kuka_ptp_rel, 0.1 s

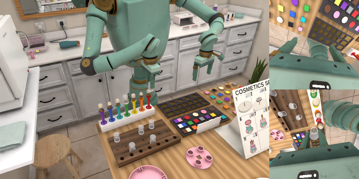R joints 32 36 -52 125 102 -141 41, 319 -161 211, 1 -1 -100, -98 18 -1, 28. L joints 52 39 -75 108 92 -107 100, 377 162 170, -1 0 -100, 0 -100 0, 110. Torso joints 483. Base. Camera 951 -650 713, -71 44 -55, 56 83 -6

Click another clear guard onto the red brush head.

R: PTP_REL {A1 0.06, A2 0.39, A3 -0.98, A4 1.32, A5 0.09, A6 0.03, A7 1.43}
R: GRIP(0.0)
